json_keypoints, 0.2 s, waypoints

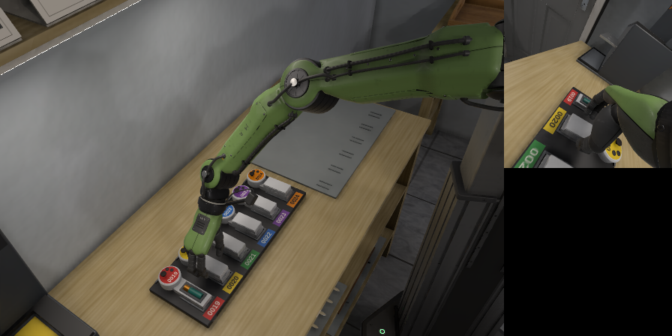R 97 -667 59, -1 4 -100, 92 -39 -2, 46, tips 15 16 124, 23 78 126, 6 77 125, -10 40 66. Base. Camera 636 -424 918, -70 -16 -70, -18 98 -5
{"arm": {"points": [98.4, -671.5, 179.0, 66.9, -653.7, 59.9, 128.0, -679.4, 58.4], "thumb": [15.1, 16.1, 124.4], "index": [23.2, 77.9, 125.9], "middle": [6.4, 77.0, 125.2], "ring": [-9.8, 40.2, 65.5]}, "base": [0.0, 0.0, 0.000]}

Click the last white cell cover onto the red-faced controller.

{"arm": {"points": [116.4, -690.7, 211.5, 82.9, -668.5, 93.6, 145.1, -692.0, 90.3], "thumb": [15.2, 16.3, 124.4], "index": [22.6, 79.1, 125.9], "middle": [6.4, 76.8, 125.2], "ring": [-9.8, 40.1, 65.2]}, "base": [0.0, 0.0, 0.001]}
